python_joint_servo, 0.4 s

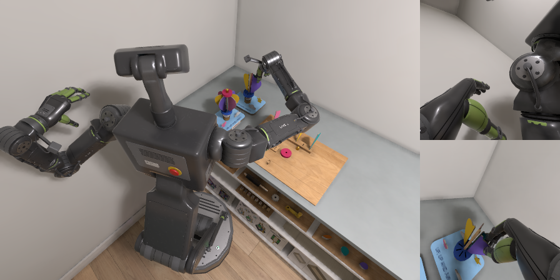R joints 77 42 -65 86 61 -68 38, 623 -194 180, 5 13 -99, 99 11 6, 0, tips 15 39 125, 24 56 126, 7 54 126, -10 40 63, -22 40 56. L joints 139 138 -10 130 148 -110 7, 10 343 373, 69 14 -71, -73 17 -66, 96, tips 15 12 123, 21 -106 124, 4 -106 125, -13 -107 122, -28 -104 102. Torso joints 439. Base. Camera -345 -292 879, 57 23 -79, 33 -94 -4
right.servo_j([1.350, 0.725, -1.139, 1.501, 1.063, -1.193, 0.662])
right.gripper.move(0.000)
right.move_thumb(0.015, 0.039, 0.125)
right.move_index(0.024, 0.056, 0.126)
right.move_middle(0.007, 0.054, 0.126)
right.move_ring(-0.010, 0.040, 0.063)
right.move_little(-0.022, 0.040, 0.056)
left.servo_j([2.419, 2.412, -0.180, 2.277, 2.579, -1.918, 0.130])
left.gripper.move(0.096)
left.move_thumb(0.015, 0.012, 0.123)
left.move_index(0.021, -0.106, 0.124)
left.move_middle(0.004, -0.106, 0.125)
left.move_ring(-0.013, -0.107, 0.122)
left.move_little(-0.028, -0.104, 0.102)
torso.move(0.439)
base.move(0.000, 0.000, 0.000)

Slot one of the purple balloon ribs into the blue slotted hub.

right.servo_j([1.346, 0.690, -1.095, 1.335, 1.289, -1.124, 0.223])
right.move_thumb(0.016, 0.043, 0.124)
right.move_index(0.023, 0.054, 0.125)
right.move_middle(0.007, 0.052, 0.125)
right.move_ring(-0.010, 0.041, 0.063)
right.move_little(-0.021, 0.040, 0.056)
